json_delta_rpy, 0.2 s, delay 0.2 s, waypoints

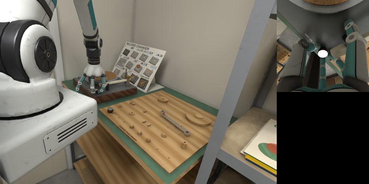R 497 228 68, 0 0 -100, -36 -93 0, 35, tips 0 -25 145, 89 -29 145, 14 21 145, -15 20 145, -90 -29 145. Base. Camera -91 -349 436, 81 43 -41, 50 -86 8

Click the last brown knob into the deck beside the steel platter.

{"arm": {"position": {"x": -0.3, "y": -1.6, "z": 21.6}, "rotation": {"roll": 0.0, "pitch": 0.2, "yaw": 0.2}, "grip": 0.26, "thumb": {"thumb_x": 0.0, "thumb_y": -3.5, "thumb_z": 1.1}, "index": {"index_x": 20.9, "index_y": -6.5, "index_z": -14.2}, "middle": {"middle_x": 2.1, "middle_y": 1.9, "middle_z": 0.9}, "ring": {"ring_x": -1.5, "ring_y": 2.8, "ring_z": 1.0}, "little": {"little_x": -21.2, "little_y": -6.5, "little_z": -14.0}}, "base": {"forward": 0.0, "left": 0.3, "turn_left": 0.0}}
